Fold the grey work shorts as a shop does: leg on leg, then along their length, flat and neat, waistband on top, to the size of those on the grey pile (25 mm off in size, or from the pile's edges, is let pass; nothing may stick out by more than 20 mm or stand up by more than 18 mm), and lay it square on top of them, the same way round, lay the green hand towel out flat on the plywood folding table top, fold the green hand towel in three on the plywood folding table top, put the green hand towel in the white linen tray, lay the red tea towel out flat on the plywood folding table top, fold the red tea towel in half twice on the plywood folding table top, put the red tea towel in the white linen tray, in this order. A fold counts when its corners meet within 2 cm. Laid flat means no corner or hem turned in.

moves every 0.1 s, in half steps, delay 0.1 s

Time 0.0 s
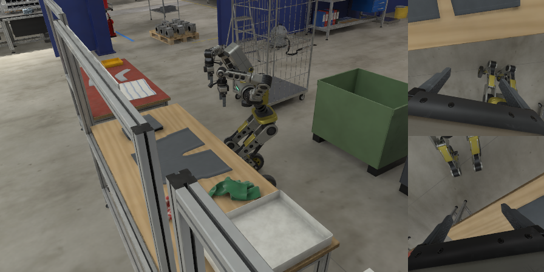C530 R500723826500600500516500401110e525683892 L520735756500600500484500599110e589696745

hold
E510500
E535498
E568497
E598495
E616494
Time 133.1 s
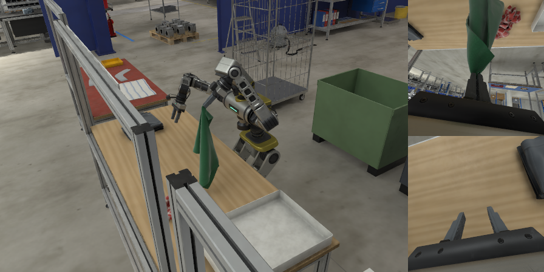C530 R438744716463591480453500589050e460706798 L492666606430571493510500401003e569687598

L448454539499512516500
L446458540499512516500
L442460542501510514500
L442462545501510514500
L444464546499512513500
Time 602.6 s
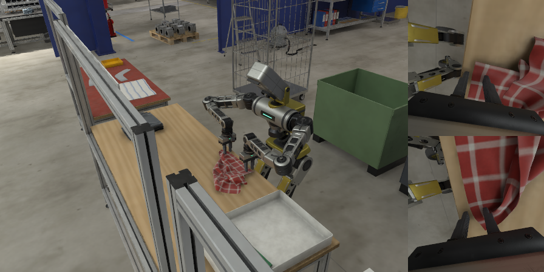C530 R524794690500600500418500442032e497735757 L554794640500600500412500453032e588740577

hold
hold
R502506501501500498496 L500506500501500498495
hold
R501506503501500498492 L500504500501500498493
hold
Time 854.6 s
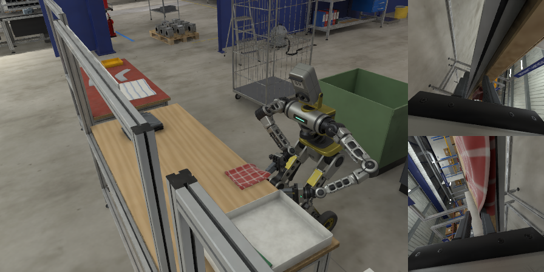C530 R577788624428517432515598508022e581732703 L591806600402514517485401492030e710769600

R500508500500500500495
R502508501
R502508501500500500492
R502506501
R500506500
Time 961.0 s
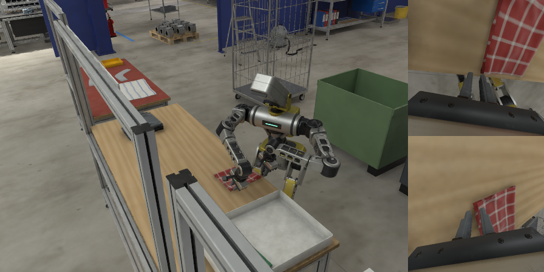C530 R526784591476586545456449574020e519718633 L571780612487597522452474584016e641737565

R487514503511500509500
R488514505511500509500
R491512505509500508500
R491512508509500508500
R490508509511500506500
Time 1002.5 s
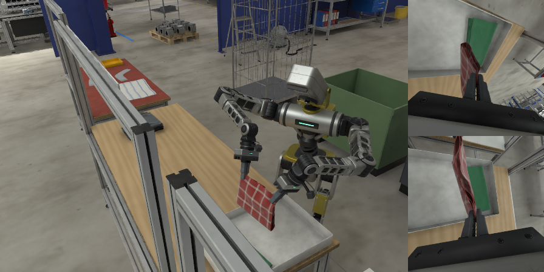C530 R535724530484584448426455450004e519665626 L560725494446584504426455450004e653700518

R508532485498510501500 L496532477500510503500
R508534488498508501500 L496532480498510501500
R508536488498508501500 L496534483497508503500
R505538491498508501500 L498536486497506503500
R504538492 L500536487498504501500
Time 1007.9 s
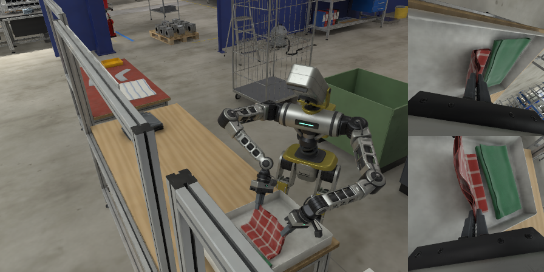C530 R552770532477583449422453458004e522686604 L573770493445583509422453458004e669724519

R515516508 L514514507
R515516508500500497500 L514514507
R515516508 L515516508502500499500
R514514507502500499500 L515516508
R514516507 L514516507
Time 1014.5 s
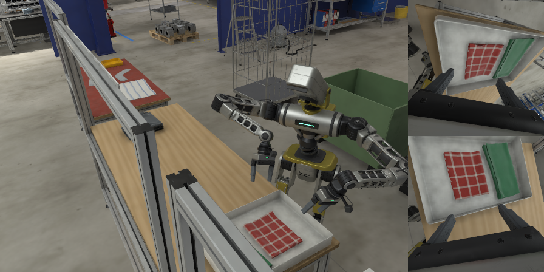C530 R557748558485587453419462456101e515674625 L605750507449585511420457457100e701716521

R451478538503500500503e484500581 L517474499500500503503
R451480538e488504580 L517476499500500503500
R452480540500502500503e489518584 L519476497497500503503
R451484541e492528587 L517478496497500503500
R449486542500500500500e498542585 L517480496500500503504
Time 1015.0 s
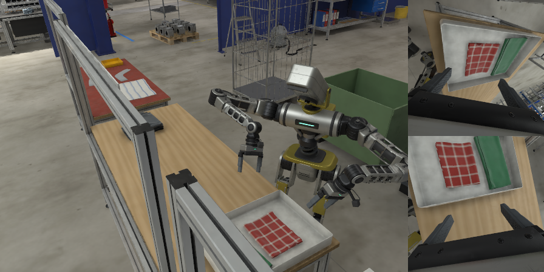C530 R544742569485587453418462456107e510677649 L610743506446584509422454458106e706713522

R449488542 L519480497500500503500
R454488538502500499500 L517482499
R472494523 L510488499
R489498506
L500502497
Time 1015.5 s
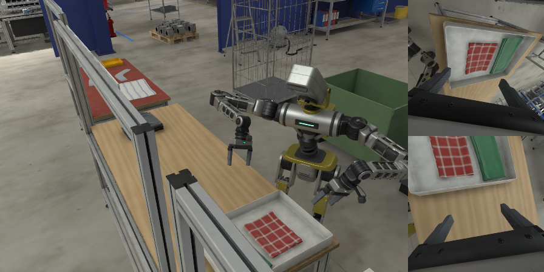C530 R533739578486587453418463456107e511688669 L614739506445583509422453458110e710711524

hold
hold
hold
hold
hold
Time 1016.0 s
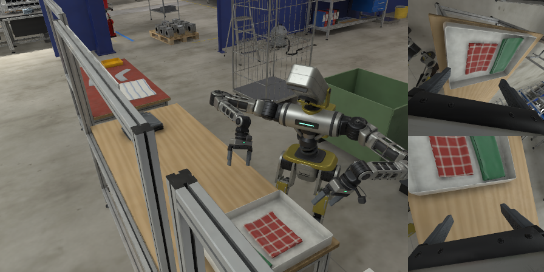C530 R533739578486587454418463456107e511687669 L614739505445583509422453458110e710711524

hold
hold
hold
hold
hold
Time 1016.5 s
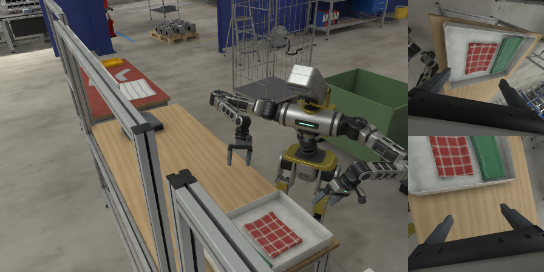C530 R533739578486587454418463456107e511687669 L614739505445583509422453458110e710711524

done
